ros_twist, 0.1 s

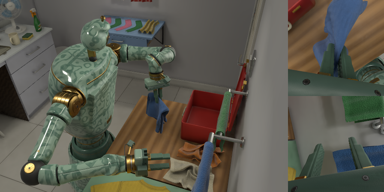R 592 -338 221, 91 40 -3, 3 1 100, 46. L 452 12 220, 13 -16 -98, -77 -64 1, 8. Base. Camera 752 -948 1026, -29 74 -61, 94 34 -4

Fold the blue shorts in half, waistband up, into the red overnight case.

right_twist: {linear: {x: 0.000, y: 0.000, z: 0.000}, angular: {x: 0.00, y: 0.00, z: 0.00}}
right_gripper: {position: 0.046}
left_twist: {linear: {x: 0.021, y: 0.053, z: 0.018}, angular: {x: 0.02, y: 0.02, z: 0.43}}
left_gripper: {position: 0.004}
cmd_vel: {linear: {x: 0.000, y: 0.000}, angular: {z: 0.00}}
